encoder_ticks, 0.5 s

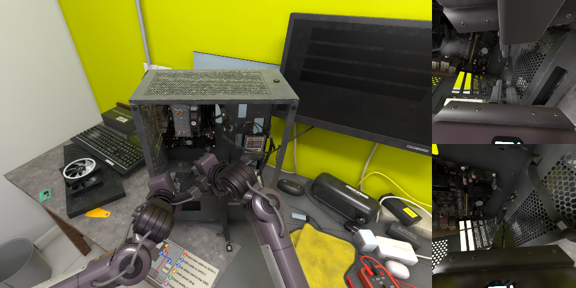R joints 15 -8 -17 101 -29 -56 91, 608 60 215, 68 53 -50, -27 -46 -85, 3. L joints 29 42 -64 118 41 -58 -40, 580 130 206, 93 0 -37, -35 -30 -89, 9. Torso joints 708. Base. Head 0 38. Camera 142 1 680, 79 0 -61, 0 -100 0
2222,1957,1860,3193,1719,1405,3078,3,2375,2529,1325,3389,2518,1383,1591,9,708,0,0,2048,2047,2477

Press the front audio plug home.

2221,1957,1860,3195,1719,1403,3078,22,2375,2530,1325,3390,2518,1383,1591,0,708,0,0,2048,2047,2478
